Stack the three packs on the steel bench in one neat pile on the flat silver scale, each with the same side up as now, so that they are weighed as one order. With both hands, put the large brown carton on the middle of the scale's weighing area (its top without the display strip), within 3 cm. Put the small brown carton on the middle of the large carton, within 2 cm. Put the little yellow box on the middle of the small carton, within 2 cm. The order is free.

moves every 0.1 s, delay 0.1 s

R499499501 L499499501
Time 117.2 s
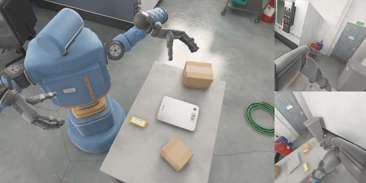C556 R422645331570557542537522410096t517487622i529606624m506607625r482607621e327668314 L544631390539550422409510461096t517513622i529394624m506393625r482393621e528647481

R501501503502501500500 L504503505502501501500e502507502
R505505507506503501500 L512509510505503503500e503517506
R509509511509504502500 L518514514507505505500e498519513
R511511513511505502500 L521518516508507506500e490515521
R511512514512505502500 L523520518509507507500e486512524
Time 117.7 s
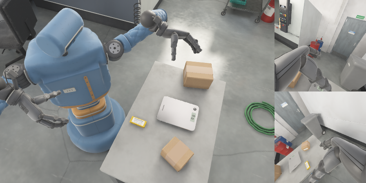C556 R425649335572553545531534411096t517487622i529606624m506607625r482607621e331668314 L551638395529559425405507469096t517513622i529394623m506393625r482393621e526655487

R512513516514506503500 L527523521511507508500
R514515517516507503500 L531527522513508508500
R515516518517507503500 L533528523513509509500
R515517519517507503500 L533529523513510509500
R515517519517507504500 L533528523513510509500
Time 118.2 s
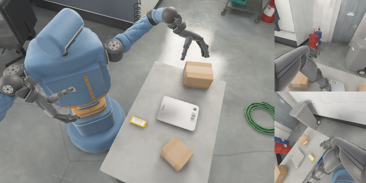C556 R434657344575543550517561423096t517487622i529606624m506607625r482607621e340669312 L568653407506578438401496486096t517513622i529394623m506393625r482393621e519659496

R515517519516507504500 L532528523513509509500
R515516519516507503500 L532529523513509508500
R515516519517507503500 L532529522514509508500
R515517519517507503500 L532529522514509508500
R515517518517507503500 L532529522513509509500
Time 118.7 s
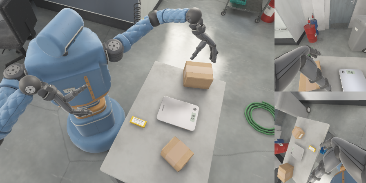C556 R443667355579532552503583444096t517487622i529606624m506607625r482607621e351673312 L586671420482590460402480500096t517513622i529394623m506393625r482393621e523659492

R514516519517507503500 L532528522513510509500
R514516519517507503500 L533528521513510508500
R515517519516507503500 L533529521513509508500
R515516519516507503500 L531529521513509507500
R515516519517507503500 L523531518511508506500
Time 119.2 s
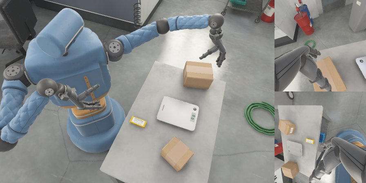C556 R452676365584521549492596474096t517487622i529606623m506607625r482607621e361681313 L604687433461591487408462511096t517513622i529394623m506393625r482393621e535663475

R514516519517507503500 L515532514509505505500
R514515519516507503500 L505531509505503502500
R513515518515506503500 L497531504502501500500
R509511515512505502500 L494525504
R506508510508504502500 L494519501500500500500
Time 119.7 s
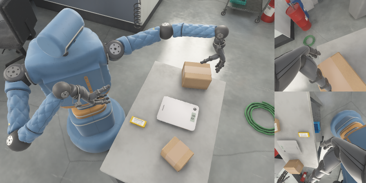C556 R460684374589513543484599504096t517487622i529606623m506607625r482607621e369691317 L607705437456590497411456513096t517513622i529394623m506393625r482393621e536664474

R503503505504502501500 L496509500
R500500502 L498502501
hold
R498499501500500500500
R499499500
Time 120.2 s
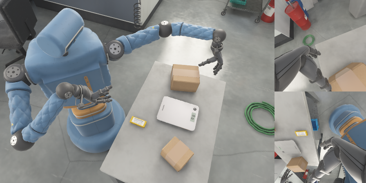C556 R461686375590512542483598508096t517487622i529606623m506607625r482607621e370692317 L606708437455589497411456513096t517513622i529394623m506393625r482393621e535663475

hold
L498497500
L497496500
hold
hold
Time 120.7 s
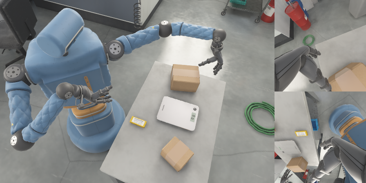C556 R461686375590512542483598508096t517487622i529606623m506607625r482607621e370692317 L606707437455589497411456513096t517513622i529394623m506393625r482393621e535663475

R499499502501500500500 L497498501
R503503506504502501500 L492498499497500503500
R507508510508504501500 L485498497493500506500
R511512515512505502500 L479499496490501508500
R512514518515506503500 L473498495488501510500
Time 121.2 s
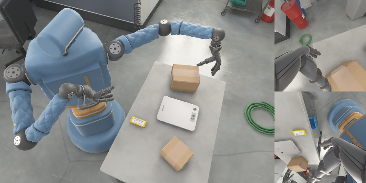C556 R465689379592509539482596520096t517487622i529606623m506607625r482607621e373697320 L600707435449585489415451518096t517513622i529394623m506393625r482393621e533662478

R513515519516507503500 L471499494487501511500
R514515518516507502500 L471499494487501511500
R514515519516507503500 L474499495488501510500
R514515519516507503500 L477499497491501508500
R514515519515507503500 L479499499495501505500
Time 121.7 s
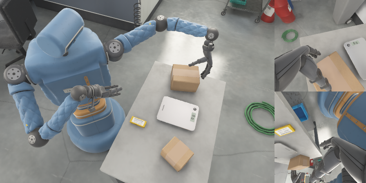C556 R473698389596505528481584551096t517487622i529606623m506607625r482607621e379710328 L585707432434570473425441531096t517513622i529394623m506393625r482393621e528660486

R513515519515507503500 L480498501
R513515519516507503500e505514513 L478498502498500502500
R514515519516507502500e504504506 L472498502498501504500
R514514518515507502500e506501504 L467498501497501506500
R513515519515507503500e507502505 L464499501496501508500m500503501
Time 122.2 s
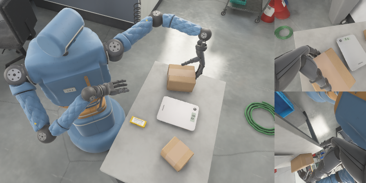C556 R482707399599503516485564575096t517487622i529606623m506607625r482607621e382717334 L573707432429564470429438535096t517513622i529393623m506391624r482392621e521658494

R513515519516507503500e508503507 L463499502496502508500i500502501r500502501
R514514519516507503500e508504509 L463499502496502508500m500504501
R514515519516506503500e509506511 L463500501495502508500i500501500
R514514518515506503500e509508513 L464500500495502508500
R517511514512505502500e511509516 L464500500496502507500i500499500
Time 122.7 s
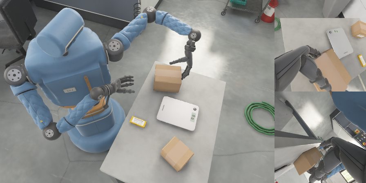C556 R491716408600507505493538592096t517487622i529606623m506607625r482607621e387720340 L553707432421551468439433542096t517513622i529395624m506393624r482393621e512657502

R519507510508504501500e512507516 L466499500496502507500
R518503505504502501500 L472499500497501505500
R514500501 L479499500498501503500r500501500
R507498500 L488499500499501502500
hold
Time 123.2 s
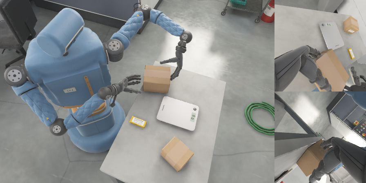C556 R499718411600508502496530595096t517487622i529606623m506607625r482607621e392720345 L541707432417544467445431547096t517513622i529394623m506394625r482393621e506657507

hold
hold
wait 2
R498498501 Lm500500501r500499500
R497497501 Lm500499500
hold
